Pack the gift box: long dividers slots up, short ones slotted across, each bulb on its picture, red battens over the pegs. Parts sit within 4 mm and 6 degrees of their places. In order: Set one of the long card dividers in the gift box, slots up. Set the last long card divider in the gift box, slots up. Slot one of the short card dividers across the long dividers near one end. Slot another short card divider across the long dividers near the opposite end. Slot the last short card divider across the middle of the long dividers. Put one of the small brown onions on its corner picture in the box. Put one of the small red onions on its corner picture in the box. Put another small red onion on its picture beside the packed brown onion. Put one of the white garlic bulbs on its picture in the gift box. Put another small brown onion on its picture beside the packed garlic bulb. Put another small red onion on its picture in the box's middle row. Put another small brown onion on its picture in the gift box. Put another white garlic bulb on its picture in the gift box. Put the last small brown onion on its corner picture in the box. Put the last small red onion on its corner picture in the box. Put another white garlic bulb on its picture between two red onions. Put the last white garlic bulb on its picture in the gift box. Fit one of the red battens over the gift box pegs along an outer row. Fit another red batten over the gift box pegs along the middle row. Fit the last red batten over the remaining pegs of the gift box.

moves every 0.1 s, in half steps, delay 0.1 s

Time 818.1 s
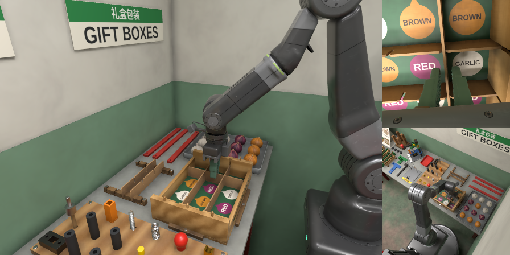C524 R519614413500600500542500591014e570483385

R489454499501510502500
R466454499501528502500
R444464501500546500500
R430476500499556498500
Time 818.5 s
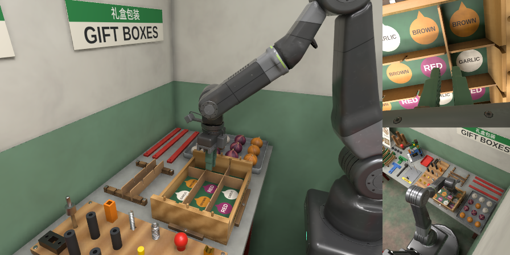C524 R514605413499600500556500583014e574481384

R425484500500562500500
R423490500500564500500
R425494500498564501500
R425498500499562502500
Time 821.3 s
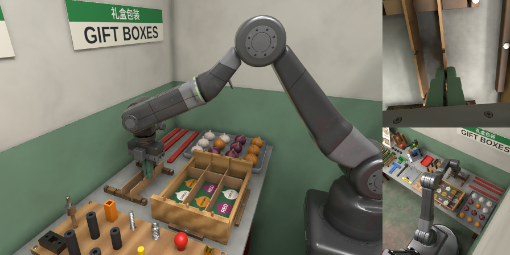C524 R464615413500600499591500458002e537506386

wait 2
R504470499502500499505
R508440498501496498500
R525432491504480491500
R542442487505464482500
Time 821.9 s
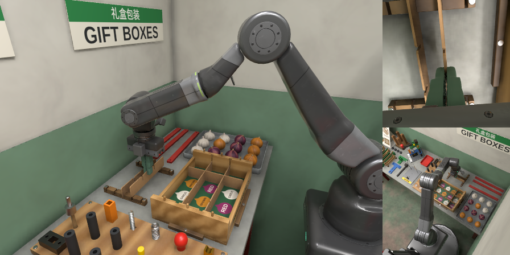C524 R464609413501600500591499459002e540504386

R555458483508452477500
R563472481510446475500
R566482482511444472500
R564488483511444472500
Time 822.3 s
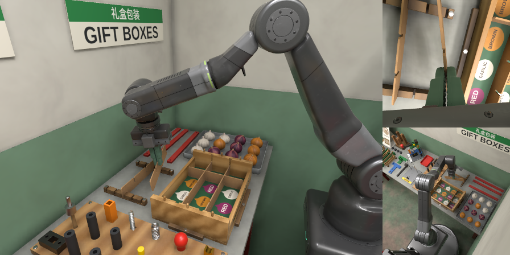C524 R476599409515598509599486492002e545498381

R564494483511444472500
R562498483511444472500
R562502483511444472500
R560502484509446473500
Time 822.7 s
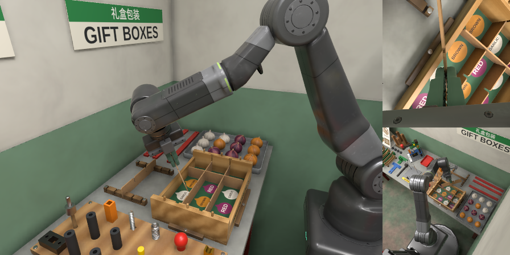C524 R489598405528592526588464531002e550495375

R560504484509446473500
R560510484511444472500
R555514483510446475500
R550520484508452477500
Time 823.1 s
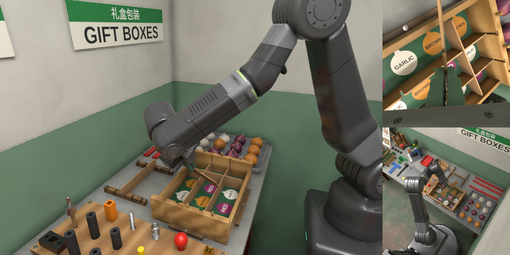C524 R502600402531583547558445560002e554492368

R535524491506466484500
R519526495504482491522
R508516500
hold
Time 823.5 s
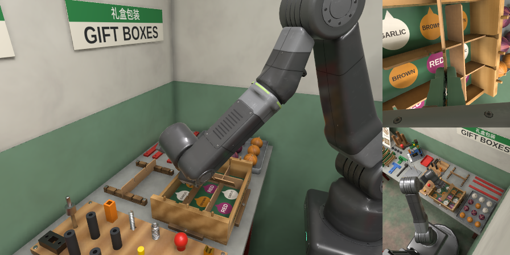C524 R510605399527576558533436569002e555492363

hold
R502500499
hold
hold
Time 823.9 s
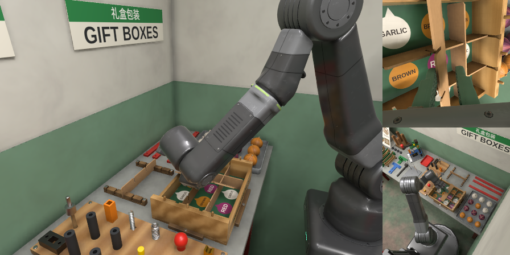C524 R510606399527576558532435569024e555492363

hold
R499516498
R496532495
R495522489
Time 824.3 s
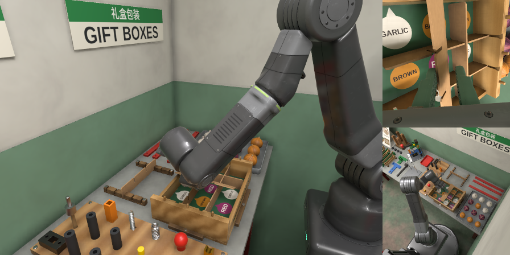C524 R510607399527576558532436569024e553493363

R496504485497500503500
R497492490486500508500
R501488498473500514500
R506490507458500520500
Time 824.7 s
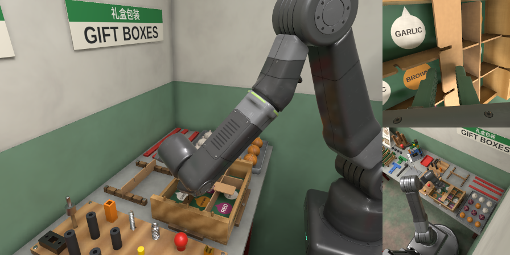C524 R508610396525580555534440572024e553493362

R507494511446500523500
R508496512443500526500
R507496511443500526500
R507498511443500526500
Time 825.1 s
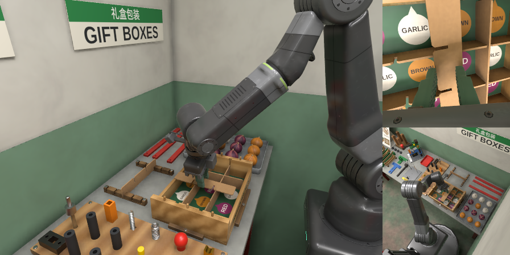C524 R509609398510597521541476588024e566485373

R507500511443500526500
R506500509443500526500
R506500509443500526500
R506500509443500526500
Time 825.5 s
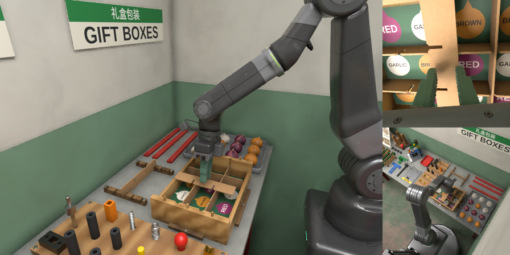C524 R511608400490597478541524588024e572482385

R505500509445498525500
R502498508454498523500
R504498505464500518500
R502498501480500510500
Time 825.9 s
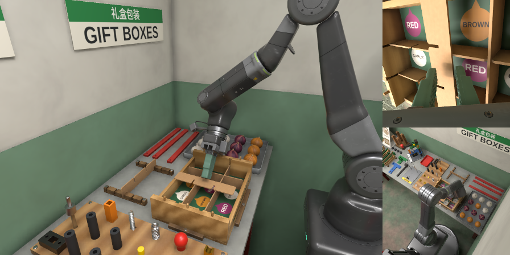C524 R511609402473577443533563570024e569487400

hold
hold
R503498497500500500500
R501500498
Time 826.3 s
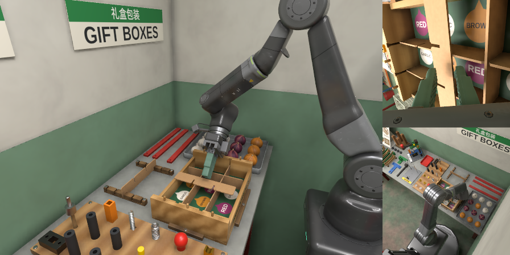C524 R511608403470571436530571564024e567489404

R500506494500498500500
R499512488500496500500
R496514485
R496512485
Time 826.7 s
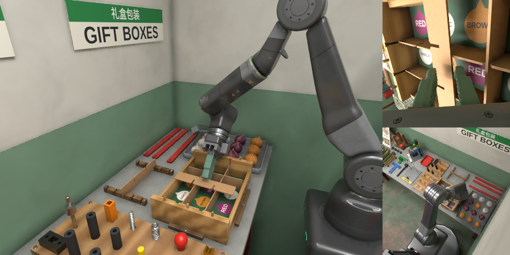C524 R511610402471571435529571564024e566489404

R497498488
R499480490
R500472492
R498474494
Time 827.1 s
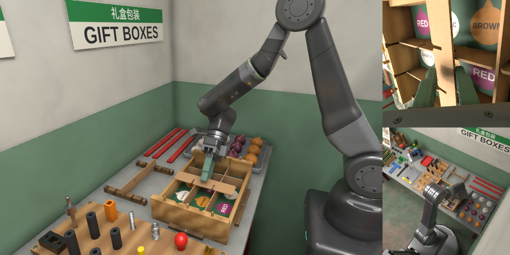C524 R510610399471571435529571564024e566489403

R499484496
hold
hold
R502500499500500500476
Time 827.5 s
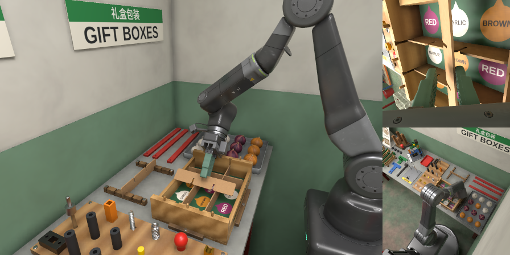C524 R510606398471571435529571565024e568487401

hold
hold
hold
hold
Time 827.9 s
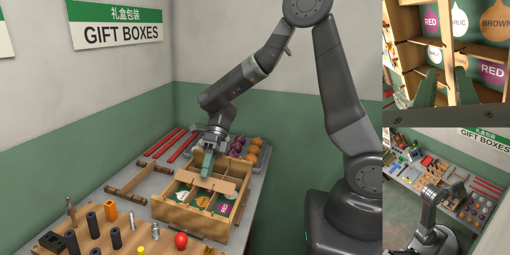C524 R510606398471571435529571565016e568487401

hold
hold
hold
R499486496506500498505
R500472492513500494500
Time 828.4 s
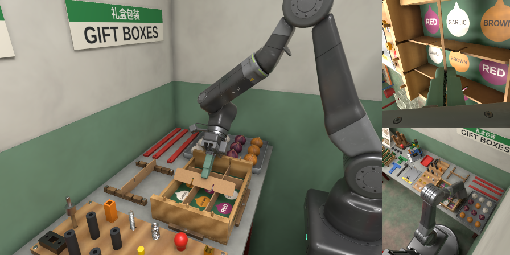C524 R510606398471570435529571564002e568487401

R498474478525500487500
R493484467538500481500
R489490461548500479500
R489494461552502479500
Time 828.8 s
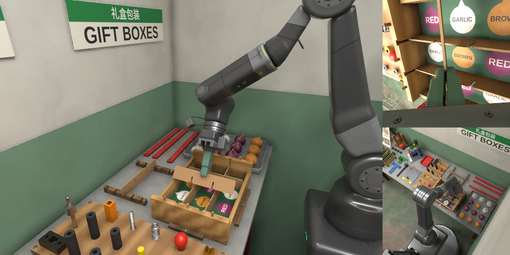C524 R509602394479584449535555576002e574482390

R489496461552502479500
R492498463550502478500
R492502469541502483500
R494506479530502490500
